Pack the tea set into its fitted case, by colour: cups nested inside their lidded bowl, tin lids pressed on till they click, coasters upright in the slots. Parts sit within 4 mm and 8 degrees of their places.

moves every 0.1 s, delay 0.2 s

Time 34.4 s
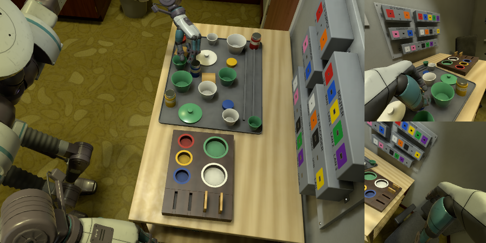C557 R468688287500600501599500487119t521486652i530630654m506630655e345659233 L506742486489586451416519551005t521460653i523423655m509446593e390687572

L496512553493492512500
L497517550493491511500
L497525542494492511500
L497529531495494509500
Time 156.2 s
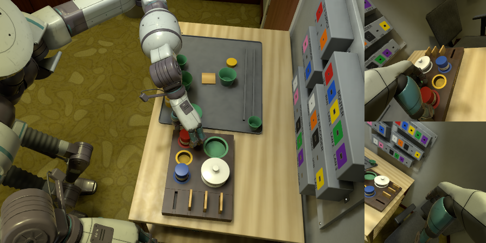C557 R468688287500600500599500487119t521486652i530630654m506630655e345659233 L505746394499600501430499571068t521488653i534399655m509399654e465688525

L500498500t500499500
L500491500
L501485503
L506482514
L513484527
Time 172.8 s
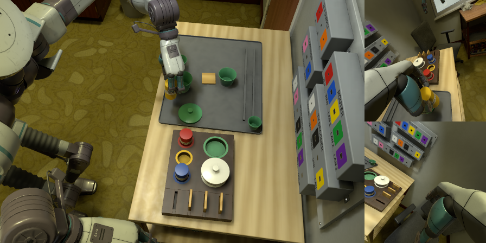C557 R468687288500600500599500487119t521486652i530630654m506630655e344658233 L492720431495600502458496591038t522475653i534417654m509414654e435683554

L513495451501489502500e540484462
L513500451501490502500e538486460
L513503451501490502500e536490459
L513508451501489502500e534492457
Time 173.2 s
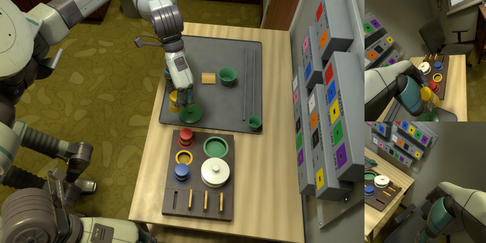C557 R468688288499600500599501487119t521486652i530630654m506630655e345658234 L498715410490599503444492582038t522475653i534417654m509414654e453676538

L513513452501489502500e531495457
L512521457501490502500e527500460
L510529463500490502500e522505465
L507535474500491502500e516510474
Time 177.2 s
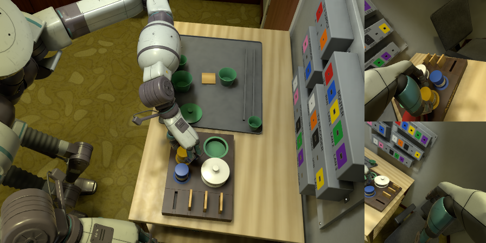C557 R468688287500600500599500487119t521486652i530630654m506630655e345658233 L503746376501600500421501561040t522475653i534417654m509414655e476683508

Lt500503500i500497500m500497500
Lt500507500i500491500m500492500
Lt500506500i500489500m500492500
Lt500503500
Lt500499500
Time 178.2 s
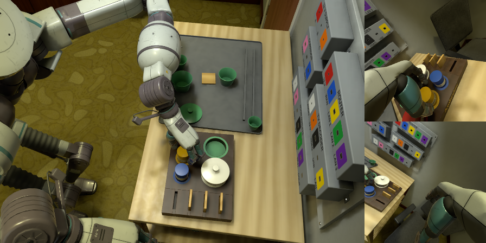C557 R468688287500600500599500487119t521486652i530630654m506630655e345658233 L503745376501600500421501561057t522481653i534404654m509404655e476682508

hold
hold
L500493502t500501500i499498500m500498500
L500487505t500505500i499495500m500495500
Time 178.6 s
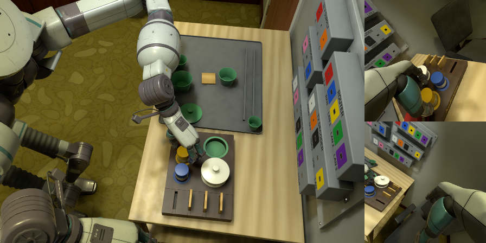C557 R468688287500600500599500487119t521486652i530630654m506630655e345658233 L503743376502600499421502561056t522481653i534404654m509404655e475682508

L499487517t500508500i500492500m500492500
L498493531500501500500t500511500i500490500m500490500e482496530
L499497543500502500500t500512500i500489500m500489500e474498540
L499499549500502500500t500512500i500489500m500488500e468502546
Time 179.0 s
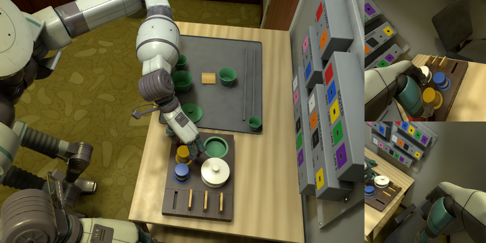C557 R468688287500600501599500487119t521486652i530630654m506630655e345659233 L503740378502600500421502561062t521483653i533401655m509401655e474680512

L499500551500502501500t500512500i500489500m500488500e464503547
L498502551500503501500t500511500i500489500m500489500e462505543
L498502551t500509500i500490500m500491500e460506541
L499503551500502501500i500494500e459505537
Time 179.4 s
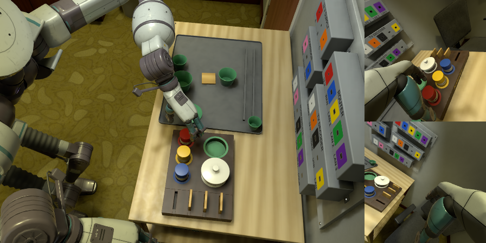C557 R468688288500600501599500487119t521486652i530630654m506630655e345659233 L503739400502600499423502564093t521499653i534386655m509385655e460680531

L499503551500502501500
L499503551500502501500
L499503550501502501500
L499503550501502500500
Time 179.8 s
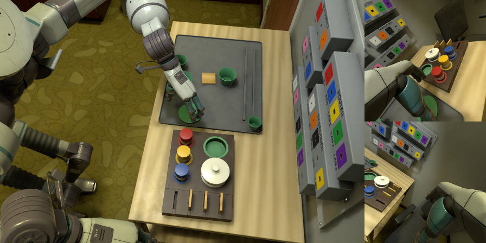C557 R468688287500600501599500487119t521486652i530630654m506630655e344659233 L502740422501600499425502566111t521508653i534376655m509376655e442683549

L499503550500502500500
L499504550500502501500
L499505547500502501500
L499506541
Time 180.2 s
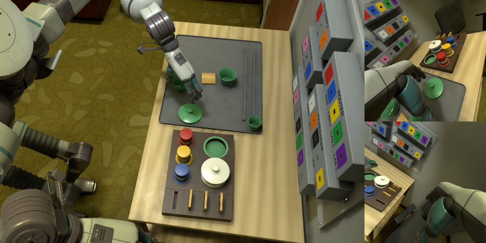C557 R468688287500600501599500487119t521486652i530630654m506630655e345659233 L502741445501600499427501569111t521508653i534376655m509376655e422687561

L499508528501501500500
L500509514
L501506505
hold
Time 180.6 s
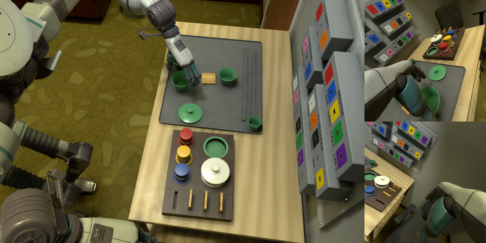C557 R468688288500600501599500487119t521486652i530630654m506630655e345659233 L501744462501600499429501571111t521508653i534376655m509376655e408689567

hold
hold
L500506499t500497500i500503500m500503500
L500512499500500501500t500496500i500505500m500504500
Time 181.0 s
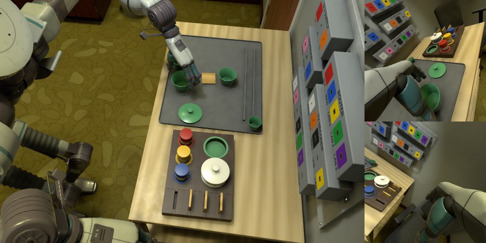C557 R468688287500600500599500487119t521486652i530630654m506630655e345658233 L501746464500600500429500571111t521508653i534376655m509376655e407690567

L500513500t500496500m500504500
L501510500t500497500i500504500m500504500
L500506500t500496500i500504500m500504500
Li500504500m500504500
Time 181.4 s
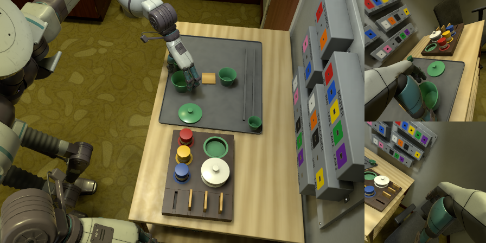C557 R468688287500600500599500487119t521486652i530630654m506630655e345658233 L501750464499600500429500571103t521504654i534381655m509380655e408690567

Lt500497500i500504500m500504500
Lt500497500i500504500m500505500
Lt500497500i500504500m500505500
Lt500497500i500504500m500505500
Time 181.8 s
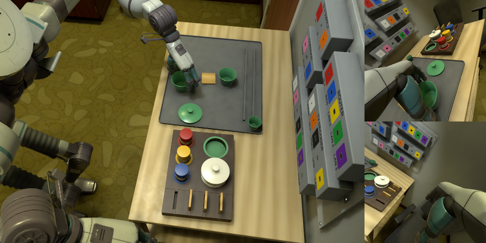C557 R468688287500600500599500487119t521486652i530630654m506630655e345658233 L501751464500600500429500571094t522500654i534386655m509385655e408690567

Lt500497500i500504500m500505500
Li500504500m500505500
Lt500497500i500504500m500505500
Li500505500m500505500
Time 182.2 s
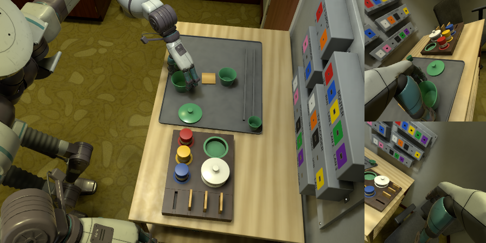C557 R468688287500600500599500487119t521486652i530630654m506630655e345658233 L501751464500600500429500571086t522496654i533390655m509390655e408690567

Lt500502500i500505500m500500499
Li500505500
Li501500500
Lt500495500i500501500m500503500
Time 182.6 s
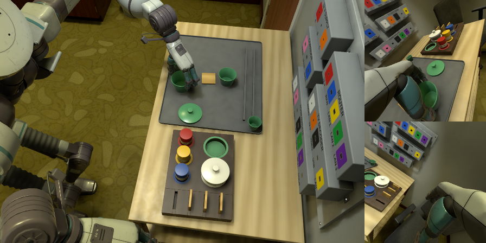C557 R468688287500600500599500487119t521486652i530630654m506630655e345658233 L501751464500600500429500571081t522496654i533395655m509394655e408690567

L500499500t500490500i500502500m500505500
L500493500t500487500i499505500m500507500
L501485498e503493500
L503477492t500489500i499507500m500508499
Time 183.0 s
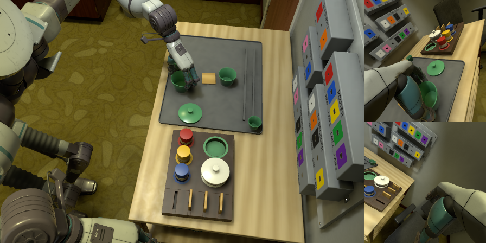C557 R468688287500600500599500487119t521486652i530630654m506630655e345658233 L501751464499600500429500571079t522494654i534396655m509394654e408690567

L507470484
L512472471
L517478459
L521485452
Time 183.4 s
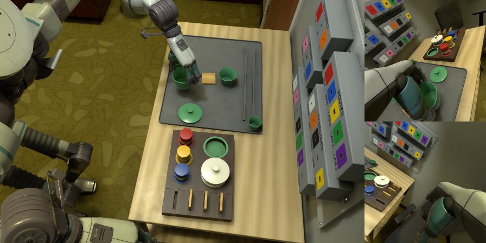C557 R468688288500600500599500487119t521486652i530630654m506630655e345658233 L503740459500600500429500571078t522495653i533397655m509395654e411688566

L521490450e551487471
L521494450
L521496450
L521499449e546494464
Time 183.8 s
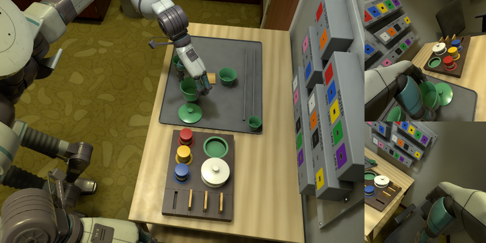C557 R468688287499600500599501487119t521486652i530630654m506630655e344658233 L511734440499600500429499571078t522495653i533398655m509395654e432683556

L521501449e543491462
L521502449
L520502450
L520505450
